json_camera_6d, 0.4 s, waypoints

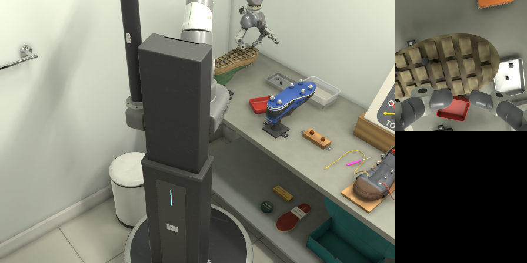R 242 -393 1967, -1 76 65, 91 -27 32, 20, tips 0 -23 158, 30 125 157, 0 21 160, -30 125 157. Base. Camera 1176, 1 -77 -64
{"arm": {"position": [0.242, -0.393, 1.967], "rotation": [-0.421, -0.589, 0.689, 0.907, -0.269, 0.325], "gripper": 0.020, "thumb": [0.000, -0.023, 0.158], "index": [0.030, 0.125, 0.157], "middle": [0.000, 0.021, 0.160], "ring": [-0.030, 0.125, 0.157]}, "base": [0.000, 0.000, 0.000]}

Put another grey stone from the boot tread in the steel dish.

{"arm": {"position": [0.178, -0.388, 1.984], "rotation": [-0.345, -0.604, 0.719, 0.939, -0.219, 0.267], "gripper": 0.020, "thumb": [0.000, -0.023, 0.158], "index": [0.030, 0.124, 0.156], "middle": [0.000, 0.021, 0.160], "ring": [-0.030, 0.125, 0.157]}, "base": [0.000, 0.000, 0.000]}
